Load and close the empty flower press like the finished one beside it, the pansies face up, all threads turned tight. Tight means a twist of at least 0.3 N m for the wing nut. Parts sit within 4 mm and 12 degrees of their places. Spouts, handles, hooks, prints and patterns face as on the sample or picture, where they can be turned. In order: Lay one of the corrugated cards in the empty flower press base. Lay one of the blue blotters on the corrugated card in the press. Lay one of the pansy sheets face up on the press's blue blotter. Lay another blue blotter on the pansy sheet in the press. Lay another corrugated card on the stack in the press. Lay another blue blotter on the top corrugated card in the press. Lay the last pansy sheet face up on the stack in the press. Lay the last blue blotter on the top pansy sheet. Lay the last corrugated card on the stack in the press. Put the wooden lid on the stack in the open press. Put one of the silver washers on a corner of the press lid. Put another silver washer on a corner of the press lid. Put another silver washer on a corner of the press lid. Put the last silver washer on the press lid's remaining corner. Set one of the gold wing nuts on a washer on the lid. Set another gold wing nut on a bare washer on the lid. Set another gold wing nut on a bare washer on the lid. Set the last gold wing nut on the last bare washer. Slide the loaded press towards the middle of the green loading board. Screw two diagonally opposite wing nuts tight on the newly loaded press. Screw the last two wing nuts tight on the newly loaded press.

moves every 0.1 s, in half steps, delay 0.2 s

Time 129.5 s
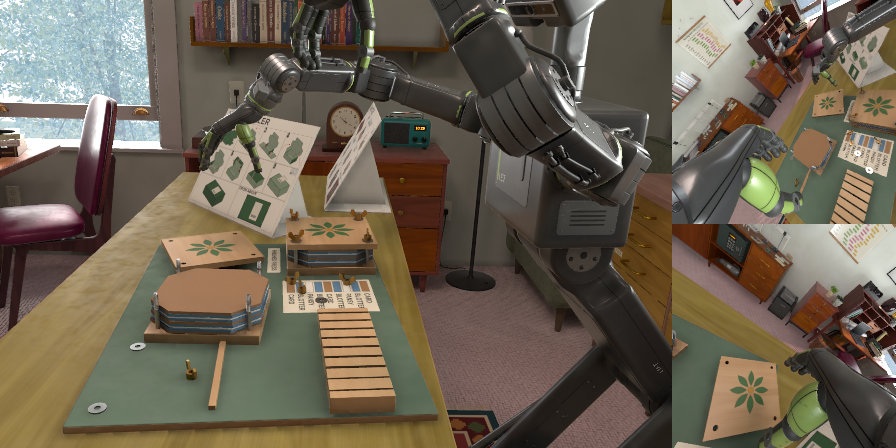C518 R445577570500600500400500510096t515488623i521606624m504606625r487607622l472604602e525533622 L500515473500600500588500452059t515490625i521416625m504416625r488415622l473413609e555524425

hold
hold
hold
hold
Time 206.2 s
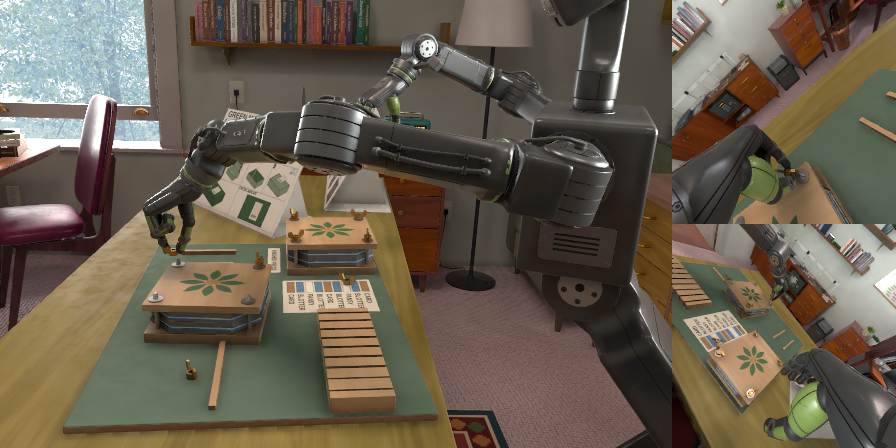C518 R525563595500600500408500461065t515507624i521587625m504587625r487587621l473590609e613541628 L428600513500600499600499492003t515467624i516443626m507455563r490458556l478459551e501538451

L510506507
L504510502
L501510498
L502506496
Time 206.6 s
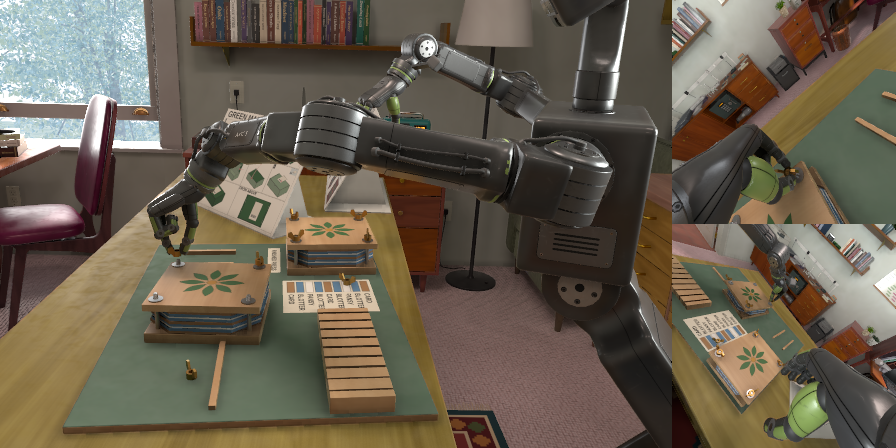C518 R525563595500600500408500461065t515507624i521587625m504587625r487587621l473590609e613541628 L429602514500600499600500492003t515467624i516443626m507455563r490458556l478459551e500539452

L502506496e502496505
L502506496e501498507
Le500504504
hold
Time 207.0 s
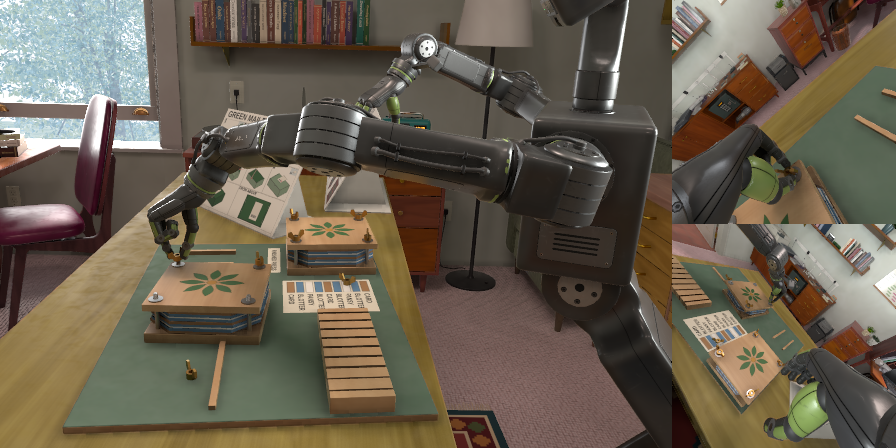C518 R525563595500600500408500461065t515507624i521587625m504587625r487587621l473590609e613541628 L429604514500600499600500492003t515467624i516443626m507455563r490458556l478459551e501539452

hold
hold
hold
hold
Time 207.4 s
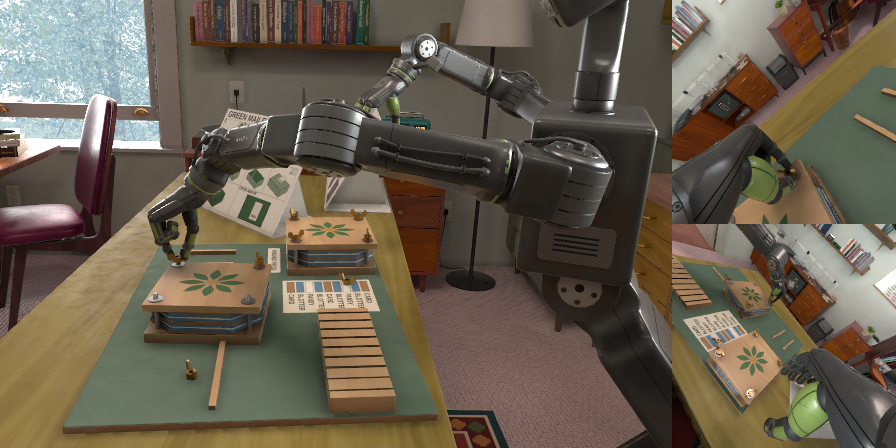C518 R525563595500600500408500461065t515507624i521587625m504587625r487587621l473590609e613541628 L429604514501600499600499492003t515468624i516443626m507455563r490458556l478459551e501539452

L501502498
L502506496t501490497i502509497r500499500
Lt500497499i500503499r500499500
Lt500501500i500499500r500501500
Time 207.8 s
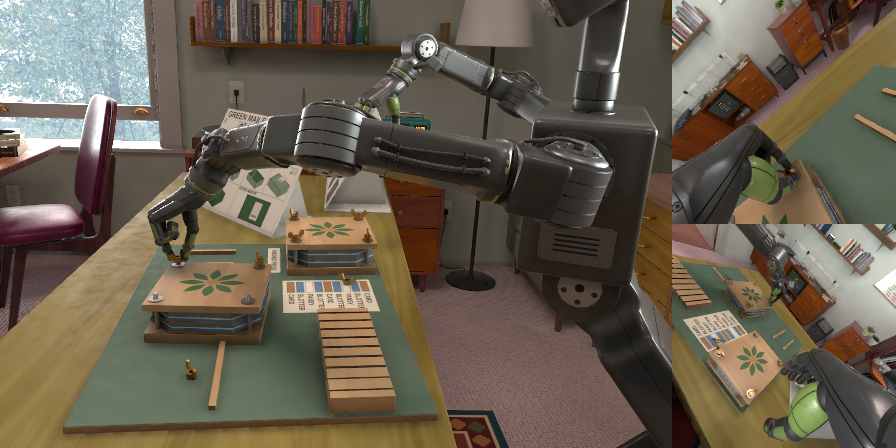C518 R525563595500600500408500461065t515507624i521587625m504587625r487587621l473590609e613541628 L429605514500600499600500492004t515468625i516443626m507455563r490458556l478459551e500539452

Lt500503500i499496500r500501500
Lt500504500i499495500
Lt500507500i499490500m500500502r500501504l500500503
Lt500504500i500493500m500501507l500501503
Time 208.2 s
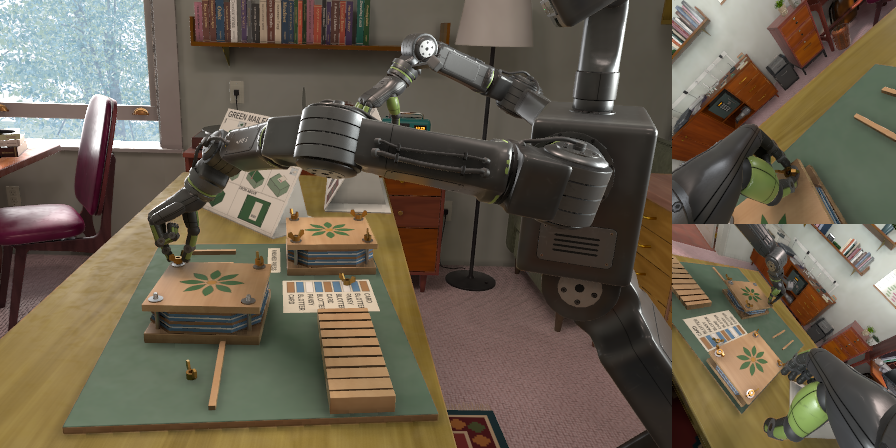C518 R525563595500600500408500461065t515507624i521587625m504587625r487587621l473590609e613541628 L429605514500600499600500492009t515471625i516440626m507455563r490458556l478459551e500540452

Lt500500499m500501505r500501507l501502506
Lt500498500i500499500l501501503
Lm500501504r500500504l500500503
L501496498r500500502l500500502
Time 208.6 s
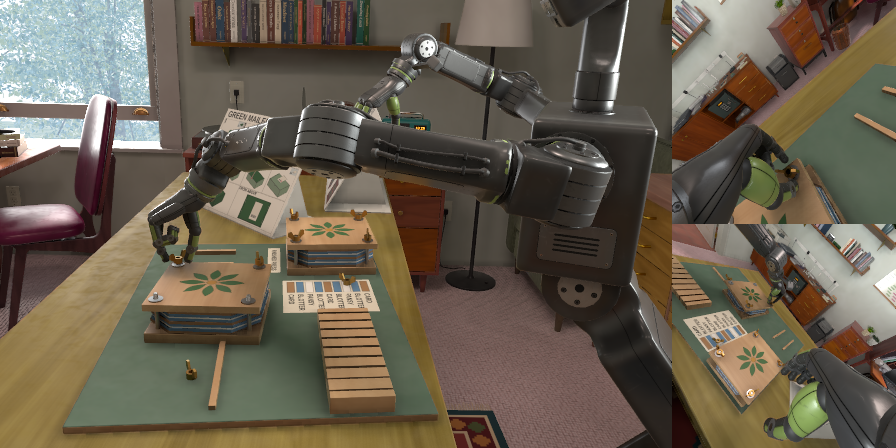C518 R525563595500600500408500461065t515507624i521587625m504587625r487587621l473590609e613541628 L429605514500600499600500492015t515474624i516433626m507456568r490460562l478460556e500540452

L501486498r500500502
L503474499m499500502
L503468499l501500501
L509468500m500499502
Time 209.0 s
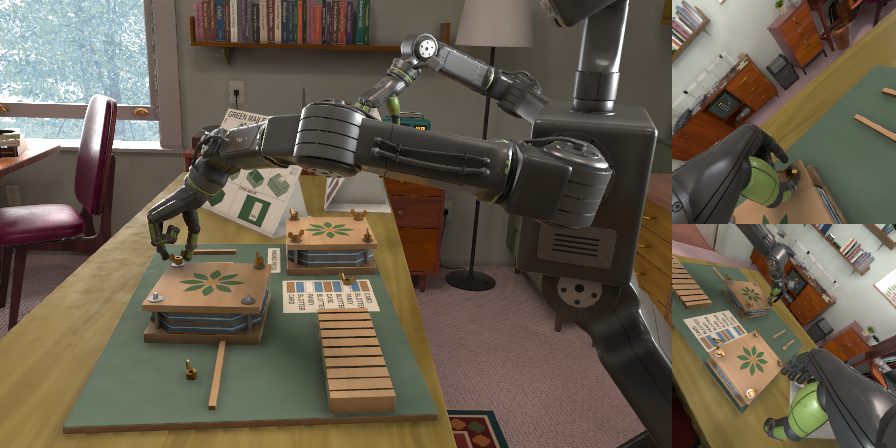C518 R525563595500600500408500461065t515507624i521587625m504587625r487587621l473590609e613541628 L429603514500600499600500492013t515473625i515433626m507458572r490460565l478460558e501539452

L543478508500496500500
L580490518500492500500m500499501l500501501
L599496526500488500500e508464497
L601496527500486500500e509466509
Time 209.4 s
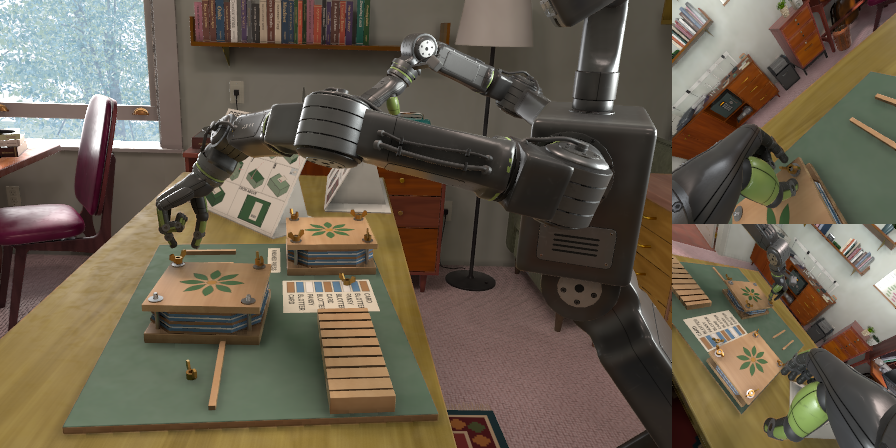C518 R525563595500600500408500461065t515507624i521587625m504587625r487587621l473590609e613541628 L438598517500600499600500495014t515473625i515433626m507457574r490460566l479461559e501534449

L601498527500484500500e509472518
L601500527498482499500
L601498527498478499500
L601498527501476498500
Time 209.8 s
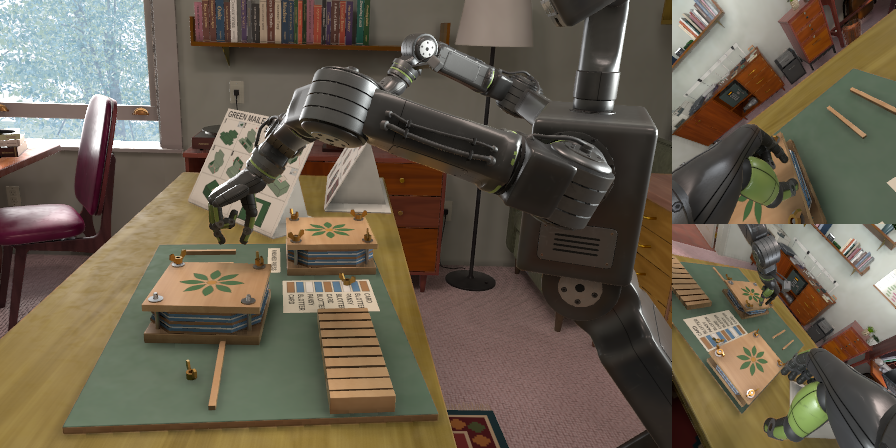C518 R525563595500600500408500461065t515507624i521587625m504587625r487587621l473590609e613541628 L459598523500600499600501507014t515473625i515433626m506457574r490460566l478461560e503527452

L599500526501476498500e511484548
L599504526501476498500
L597516525498478499500
L594532523498484499500
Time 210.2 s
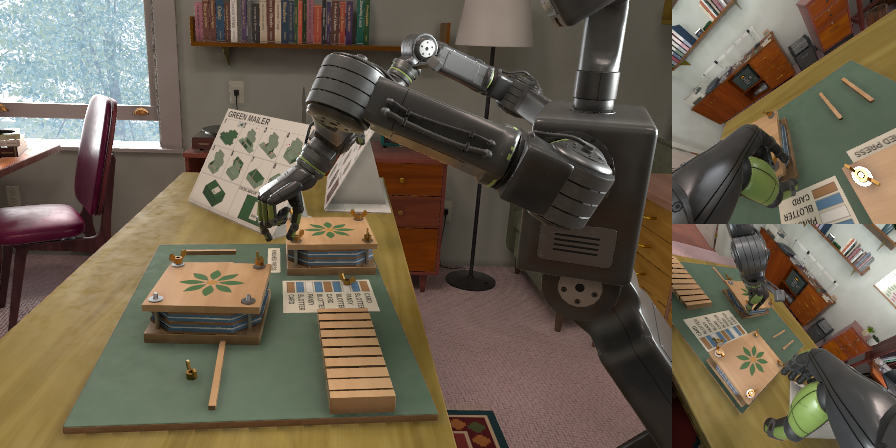C518 R525563595500600500408500461065t515507624i521587625m504587625r487587621l473590609e613541628 L481599529500600500597500525014t515473625i515433626m506457574r490460566l478461560e506524462

L589544523500488500500
L584552520501488498500e513526563
L582556519501490498500e516530566
L578552519500492500500
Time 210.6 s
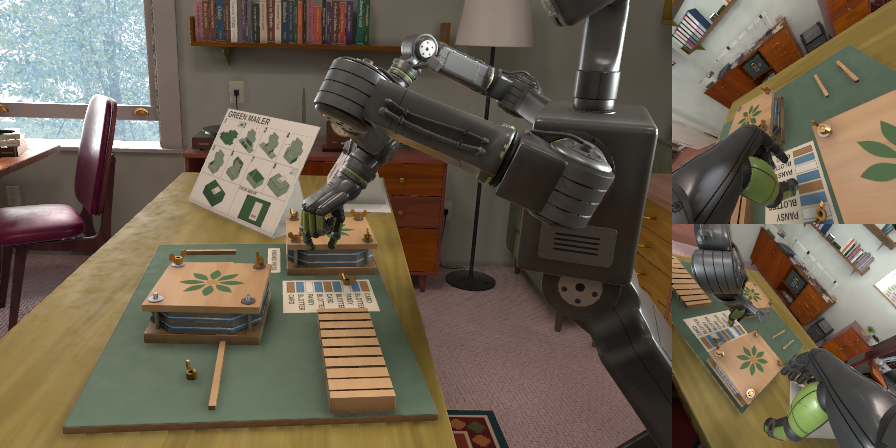C518 R525563595500600500408500461065t515507624i521587625m504587625r487587621l473590609e613541628 L498606534500600500594500534014t515473625i515433626m506457574r490460566l478461560e507527472

L550530512
L517510502500498500500
hold
hold
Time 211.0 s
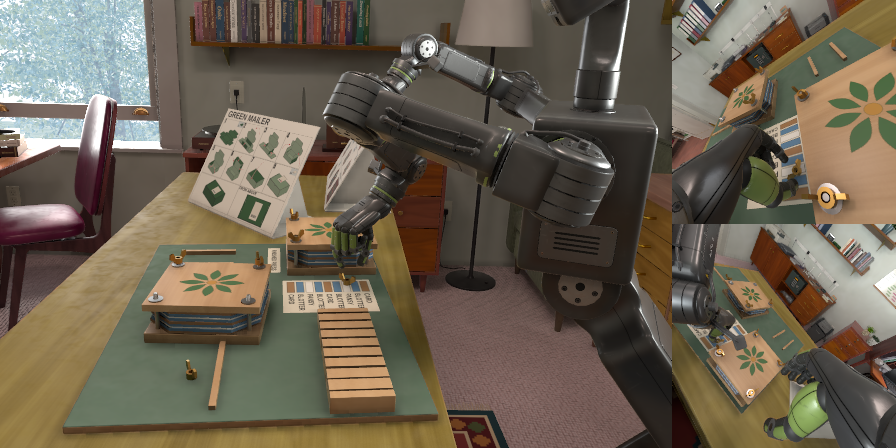C518 R525563595500600500408500461065t515507624i521587625m504587625r487587621l473590609e613541628 L511615538499600500592501539014t515473625i515433626m506457574r490460566l478461560e510532483

hold
hold
L494512495500502500500
L487528491500504500500
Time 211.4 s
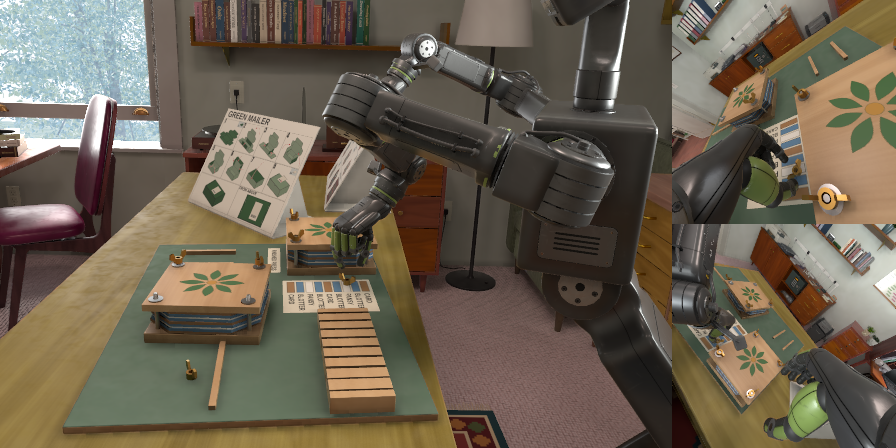C518 R525563595500600500408500461065t515507624i521587625m504587625r487587621l473590609e613541628 L511615537500600500592500539014t515473625i515433626m506457574r490460566l478461560e510533484

L489536490500504500500e488532492
L496532494t500494500i500506500e490542497
L499520497e494530499
L501510498t500494500i500506500e497516501
